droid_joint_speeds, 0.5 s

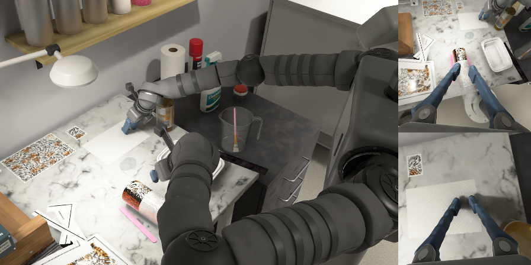R joints 71 13 -93 37 -137 60 40, 798 -224 70, 48 -15 -87, -30 -95 0, 23. L joints 112 54 -121 132 -135 51 -139, 501 129 287, 49 -38 -79, -61 -79 0, 22. Camera 201 778 1047, 23 -72 -65, -93 -35 6

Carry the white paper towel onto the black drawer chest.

[-0.01, -0.02, 0.01, -0.04, 0.01, -0.02, -0.01, 0.90, 0.00, 0.00, 0.00, 0.00, 0.00, 0.00, 0.00, 0.82]
